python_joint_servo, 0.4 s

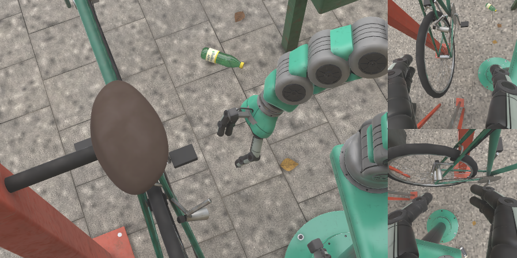R joints 13 -7 -1 30 23 18 57, 450 -209 1180, 53 17 -83, 21 -98 -7, 64, tips 0 -43 146, 12 38 147, -12 38 147. L joints -12 -8 11 29 -1 21 25, 390 70 1214, 36 -46 -81, -93 -22 -29, 126, tips 0 75 145, 12 -74 147, -12 -74 147. Camera 530 211 2278, 0 -40 -92, -99 15 -6
right.servo_j([0.229, -0.130, -0.018, 0.521, 0.398, 0.320, 0.998])
right.gripper.move(0.064)
right.move_thumb(0.000, -0.043, 0.146)
right.move_index(0.012, 0.038, 0.147)
right.move_middle(-0.012, 0.038, 0.147)
left.servo_j([-0.206, -0.144, 0.198, 0.498, -0.011, 0.361, 0.435])
left.gripper.move(0.126)
left.move_thumb(0.000, 0.075, 0.145)
left.move_index(0.012, -0.074, 0.147)
left.move_middle(-0.012, -0.074, 0.147)

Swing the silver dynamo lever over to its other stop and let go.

right.servo_j([0.000, -0.084, -0.043, 0.524, 0.441, 0.255, 0.965])
right.gripper.move(0.059)
right.move_thumb(0.000, -0.039, 0.146)
right.move_index(0.012, 0.037, 0.147)
right.move_middle(-0.012, 0.037, 0.147)
left.servo_j([-0.205, -0.144, 0.200, 0.498, -0.011, 0.361, 0.435])
